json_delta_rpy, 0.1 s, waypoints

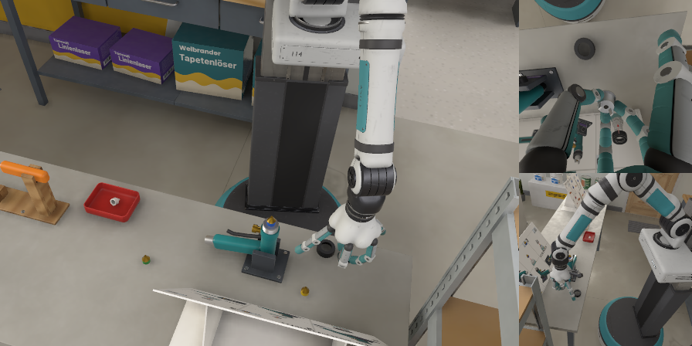R 594 67 915, 1 0 -100, 96 28 1, 21, tips 0 -18 146, 103 -33 137, 11 16 146, -11 15 147, -98 -32 141. Base. Camera 1163 -165 1779, -68 3 -73, -1 100 6

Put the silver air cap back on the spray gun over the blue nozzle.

{"arm": {"position": {"x": -12.4, "y": -53.7, "z": 48.9}, "rotation": {"roll": -0.3, "pitch": 0.2, "yaw": 16.4}, "grip": 0.04, "thumb": {"thumb_x": 0.0, "thumb_y": 9.9, "thumb_z": -5.2}, "index": {"index_x": -10.7, "index_y": 3.2, "index_z": 6.4}, "middle": {"middle_x": -6.0, "middle_y": -7.0, "middle_z": -4.0}, "ring": {"ring_x": 5.9, "ring_y": -8.8, "ring_z": -5.1}, "little": {"little_x": -2.0, "little_y": -1.0, "little_z": -1.0}}, "base": {"forward": -0.1, "left": 0.3, "turn_left": 0.0}}
